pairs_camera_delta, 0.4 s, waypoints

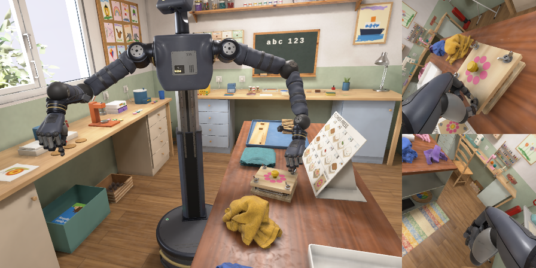R -486 64 878, 4 94 34, 6 33 -94, 0, tips 21 44 80, 17 48 125, 6 43 74, -10 40 66, -22 39 60. L 417 162 1137, 18 96 21, 69 -28 67, 6, tips 16 -32 124, 15 -62 126, 7 -43 73, -10 -41 65, -21 -39 58. Base. Camera 629, -5 -94 -34

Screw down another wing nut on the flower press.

R: position x=-1 y=+0 z=+0 thumb thumb_x=+0 thumb_y=+0 thumb_z=+0 index index_x=+0 index_y=+0 index_z=+0 middle middle_x=+0 middle_y=+0 middle_z=+0 ring ring_x=+0 ring_y=-1 ring_z=+1 little little_x=+0 little_y=+0 little_z=+0 | L: position x=-1 y=+0 z=-1 rotation rx=-0.1 ry=+6.5 rz=+2.3 grip=-1 thumb thumb_x=-1 thumb_y=-1 thumb_z=+0 index index_x=+0 index_y=+1 index_z=+0 middle middle_x=+0 middle_y=+0 middle_z=-1 ring ring_x=+0 ring_y=+0 ring_z=-1 little little_x=+1 little_y=+0 little_z=-1 | base forward=+0 left=+0 turn_left=+0.0
